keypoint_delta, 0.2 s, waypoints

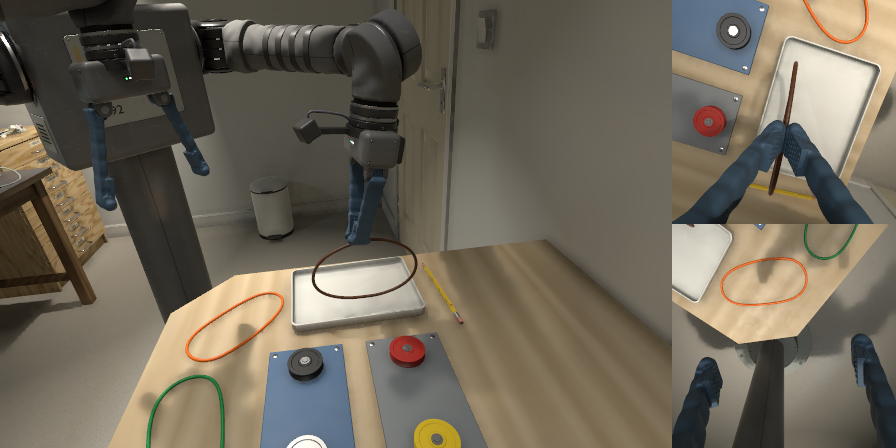R -268 170 502, 0 100 0, -63 0 -77, 124. L 9 278 499, -18 98 -4, -23 0 97, 0. Camera 428, -4 46 89, 100 9 0

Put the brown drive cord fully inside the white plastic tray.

R500500500 L493528512500500502499500502
